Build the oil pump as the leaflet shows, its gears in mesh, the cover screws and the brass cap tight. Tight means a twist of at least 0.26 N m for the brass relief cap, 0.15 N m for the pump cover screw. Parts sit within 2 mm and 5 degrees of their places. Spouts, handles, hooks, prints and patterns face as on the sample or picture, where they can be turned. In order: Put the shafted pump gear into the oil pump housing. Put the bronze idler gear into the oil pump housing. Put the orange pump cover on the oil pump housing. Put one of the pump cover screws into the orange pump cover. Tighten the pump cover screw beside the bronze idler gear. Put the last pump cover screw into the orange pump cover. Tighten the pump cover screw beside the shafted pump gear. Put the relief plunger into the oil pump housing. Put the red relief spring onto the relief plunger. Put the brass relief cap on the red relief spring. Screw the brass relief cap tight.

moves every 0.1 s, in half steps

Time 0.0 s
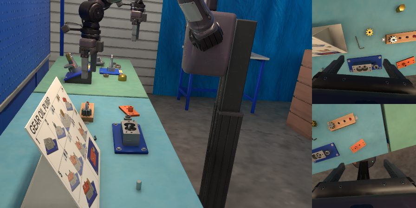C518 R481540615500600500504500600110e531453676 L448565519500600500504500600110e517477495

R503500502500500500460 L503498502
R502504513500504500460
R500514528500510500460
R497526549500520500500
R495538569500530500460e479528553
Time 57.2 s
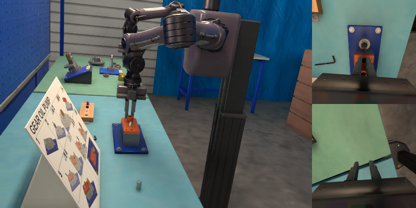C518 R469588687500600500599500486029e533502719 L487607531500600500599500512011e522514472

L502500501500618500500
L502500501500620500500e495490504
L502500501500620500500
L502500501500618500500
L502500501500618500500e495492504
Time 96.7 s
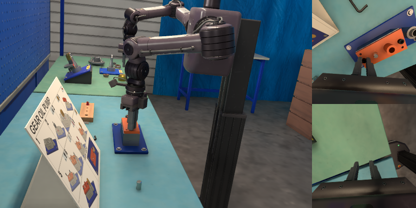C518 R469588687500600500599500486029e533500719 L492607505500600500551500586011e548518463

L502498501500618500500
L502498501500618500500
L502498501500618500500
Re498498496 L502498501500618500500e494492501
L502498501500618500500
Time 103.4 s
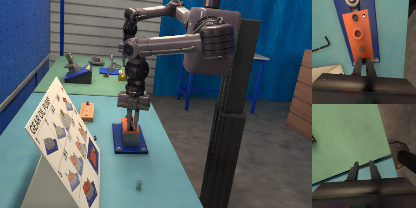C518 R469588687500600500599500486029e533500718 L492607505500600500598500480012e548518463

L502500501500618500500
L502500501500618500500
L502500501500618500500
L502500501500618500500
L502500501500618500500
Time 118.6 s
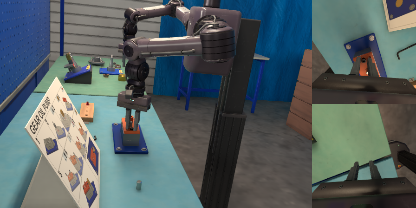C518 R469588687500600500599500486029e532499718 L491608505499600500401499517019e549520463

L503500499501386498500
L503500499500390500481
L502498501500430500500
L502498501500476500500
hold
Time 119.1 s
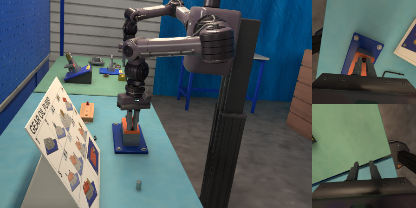C518 R469588687500600500599500486029e532499718 L491608505500600500411500455011e548520463

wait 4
L503500499
hold
hold
hold
L501502498500504500500
hold
hold
hold
L501502498499528502500
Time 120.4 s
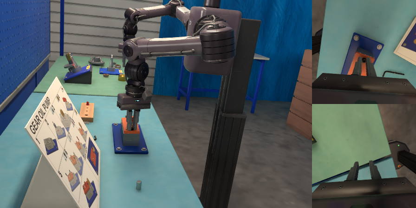C518 R469588687500600500599500486029e532499718 L491608505500600500410500455011e548520463

L501502498499552502500
L501500498500540500500
hold
hold
L500500500500504500510
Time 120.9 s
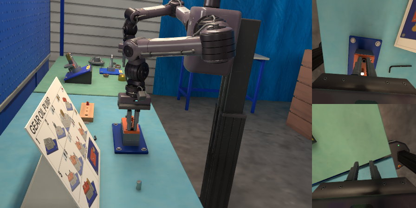C518 R469588687500600500599500486029e532499718 L492608505500600500403500478012e548520463

L500500500500502500506
hold
hold
hold
L504500500
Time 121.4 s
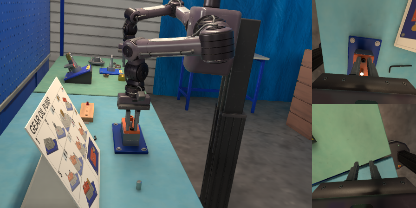C518 R469588687500600500599500486029e532499718 L491608505500600500402500478018e548520463

hold
hold
hold
hold
Re498510499 L500488500e499514497
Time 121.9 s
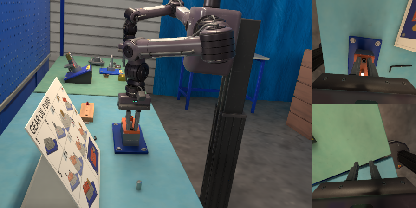C518 R469588687500600500599500486029e532499718 L491608505500600500402500479018e548520463

L500478500
L504478500
L503480499
L503484499
Re496498495 L500484500e494490501
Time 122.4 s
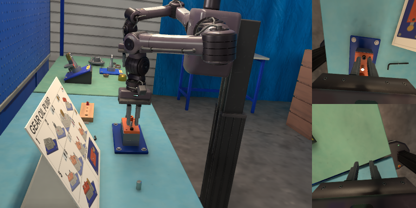C518 R469588687500600500599500486029e533500718 L492603505500600500402500479018e550521463

L502484501e494486498
Re496494495 L500480500e494480501
L503482499e496482502
Re497502498 L503480499e496480502
L503480499e496482502
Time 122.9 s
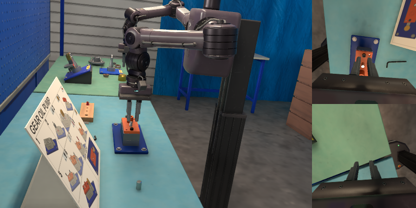C518 R469588687500600500599500486029e533500718 L492599505500600500402500479018e549517463

L501484498e496486502
hold
hold
hold
hold
B500500505
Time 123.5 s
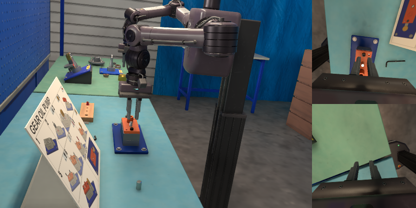C518 R469588687500600500599500486029e533500718 L491597505500600500402500479018e550516463

B500500515
B500501528
B501501541
B501501551
B500501560
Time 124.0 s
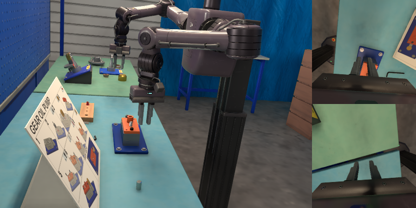C518 R456588670500600500600500500029e518500712 L505597493500600500406500465018e565516460

B500501566
B501501572
B501501575
B501501576
B500501574
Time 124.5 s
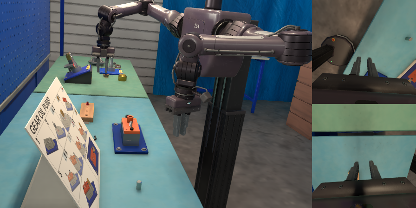C518 R439588634500600500596500528029e488500691 L535597477500600500420500440018e602516462

B500501570
B501501565
B501501557
B500501548
B500500537
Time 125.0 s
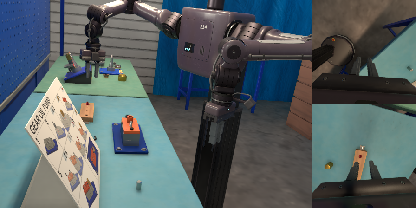C518 R434588602500600500588500548029e467500668 L561597471500600500435500424018e631516471

B500500526
B500500513
hold
hold
hold
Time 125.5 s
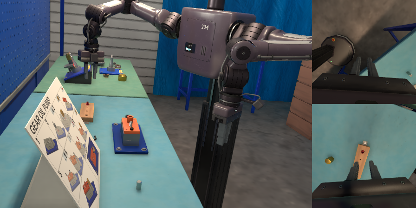C518 R434588598500600500586500551029e464500662 L565597470500600500437500422018e637516474

hold
hold
L485502492500500500511
L462506481
L434510467500502500500
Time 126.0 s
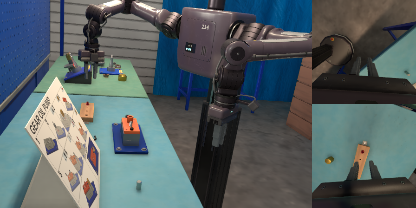C518 R434588598500600500586500551029e464500662 L560598467500600500437500422018e632513472

L412514457
L400516451500504500500
L394516447e374468476
L391516445499504503500e374480487
L391516445499504503500e380506493
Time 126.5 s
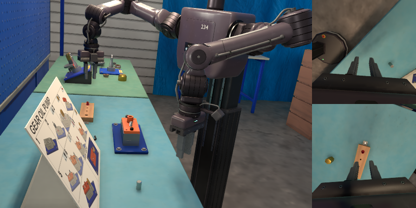C518 R434588598500600500586500551029e464500662 L531603453500600500435501424029e601503464

L394520447499504503500e382522501
L396524448498504501500e373528512
L406528451e383528522
L422532461499502503500
L453534473
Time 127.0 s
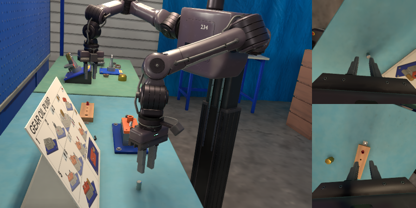C518 R433588598500600500586500551029e464500663 L505612440500600500433500426029e570510468

L480534485
L497524492
L503512497500500500500
hold
hold
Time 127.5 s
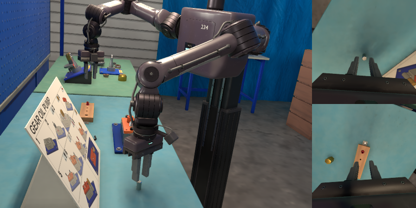C518 R434588598500600500586500551029e464500663 L504616439500600500433500426029e565515470

hold
hold
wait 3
L505498503
hold
hold
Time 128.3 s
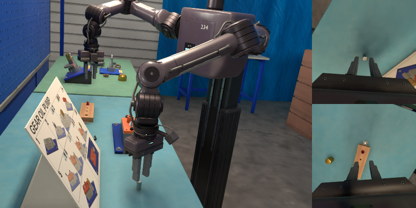C518 R434588598500600500586500551029e464500663 L504616439500600500433500426029e565515470

hold
L500508500
L497518499
L500522500
L502518499
hold
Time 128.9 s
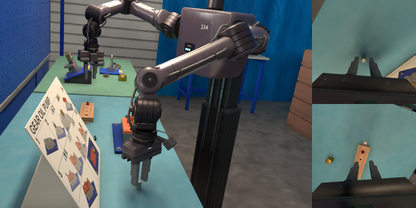C518 R433588598500600500586500551029e464500663 L503620439500600500433500426029e563517471

hold
L503498501500500500480
hold
hold
hold
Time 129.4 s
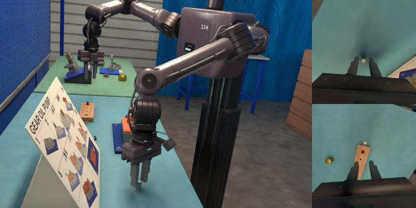C518 R434588598500600500586500551029e464500663 L503621439500600500433500426029e563518471

hold
hold
hold
hold
L504498501500500500495
L504498501500500500504
L503498501
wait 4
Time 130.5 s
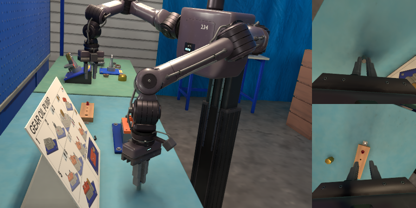C518 R434588598500600500586500551029e464500663 L503621439501600500433501426013e563518471

L503480508
L501462521
L495452550
L490450583500498500500
L483452609500496500500
